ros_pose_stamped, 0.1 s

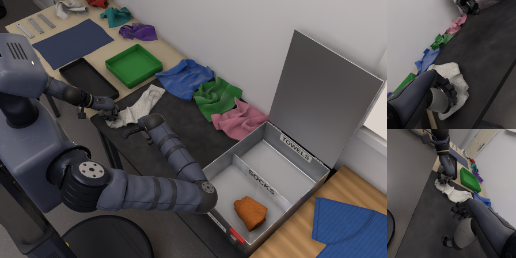R 404 18 914, 0 0 -100, 33 94 0, 50, tips 15 14 124, 21 80 125, 4 79 125, -13 80 121, -28 82 109. L 389 267 821, 10 -4 -99, -90 42 -11, 1, tips 15 -39 123, 21 -53 124, 4 -56 125, -12 -50 122, -27 -52 109. Base. Camera -26 -738 2062, 41 46 -79, 73 -68 -1
right_pose: {position: {x: 0.4044, y: 0.0184, z: 0.9138}, orientation: {x: 0.167, y: 0.986, z: -0.001, w: 0.002}}
right_gripper: {position: 0.0502}
right_thumb: {thumb_x: 0.0148, thumb_y: 0.0142, thumb_z: 0.1243}
right_index: {index_x: 0.0213, index_y: 0.0795, index_z: 0.1251}
right_middle: {middle_x: 0.0038, middle_y: 0.0794, middle_z: 0.1254}
right_ring: {ring_x: -0.0126, ring_y: 0.0800, ring_z: 0.1213}
right_little: {little_x: -0.0279, little_y: 0.0816, little_z: 0.1091}
left_pose: {position: {x: 0.3893, y: 0.2669, z: 0.8209}, orientation: {x: -0.538, y: 0.841, z: -0.043, w: 0.033}}
left_gripper: {position: 0.0006}
left_thumb: {thumb_x: 0.0152, thumb_y: -0.0386, thumb_z: 0.1231}
left_index: {index_x: 0.0210, index_y: -0.0527, index_z: 0.1244}
left_middle: {middle_x: 0.0041, middle_y: -0.0556, middle_z: 0.1246}
left_ring: {ring_x: -0.0123, ring_y: -0.0502, ring_z: 0.1220}
left_little: {little_x: -0.0275, little_y: -0.0524, little_z: 0.1090}
base: {forward: 0.0000, left: 0.0000, turn_left: 0.000}

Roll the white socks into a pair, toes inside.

right_pose: {position: {x: 0.4046, y: 0.0187, z: 0.9138}, orientation: {x: 0.167, y: 0.986, z: -0.001, w: 0.002}}
right_gripper: {position: 0.0504}
right_thumb: {thumb_x: 0.0149, thumb_y: 0.0135, thumb_z: 0.1239}
right_middle: {middle_x: 0.0038, middle_y: 0.0796, middle_z: 0.1254}
right_ring: {ring_x: -0.0126, ring_y: 0.0802, ring_z: 0.1212}
right_little: {little_x: -0.0279, little_y: 0.0809, little_z: 0.1094}
left_pose: {position: {x: 0.3887, y: 0.2658, z: 0.8177}, orientation: {x: -0.539, y: 0.842, z: 0.024, w: -0.013}}
left_gripper: {position: 0.0029}
left_thumb: {thumb_x: 0.0152, thumb_y: -0.0372, thumb_z: 0.1235}
left_index: {index_x: 0.0210, index_y: -0.0533, index_z: 0.1255}
left_middle: {middle_x: 0.0040, middle_y: -0.0561, middle_z: 0.1249}
left_ring: {ring_x: -0.0123, ring_y: -0.0501, ring_z: 0.1220}
left_little: {little_x: -0.0275, little_y: -0.0528, little_z: 0.1091}
base: {forward: 0.0001, left: 0.0001, turn_left: 0.000}
